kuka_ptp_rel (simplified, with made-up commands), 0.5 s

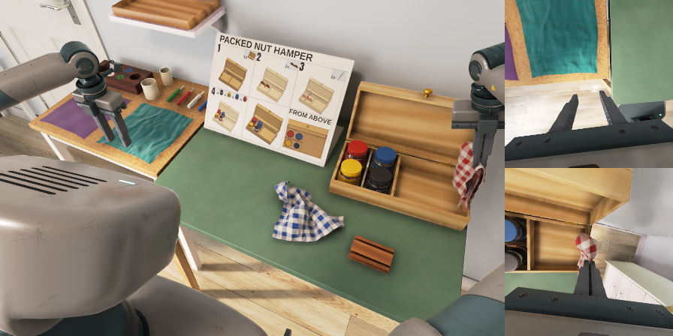R joints 102 45 -101 72 -96 99 -150, 704 -476 959, -2 -29 -96, -8 -95 29, 2. L joints 100 69 -97 103 94 -92 29, 552 474 920, 0 0 -100, -7 -100 0, 52. Torso joints 624. Base. Camera 28 -169 1569, 61 26 -75, 33 -94 -5

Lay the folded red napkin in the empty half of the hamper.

R: PTP_REL {A1 -4.69, A2 -4.89, A3 -1.66, A4 2.74, A5 -2.89, A6 -2.01, A7 8.83}
R: GRIP(0.0)
L: PTP_REL {A1 0.01, A2 0.03, A3 0.00, A4 0.05, A5 0.00, A6 0.00, A7 0.02}
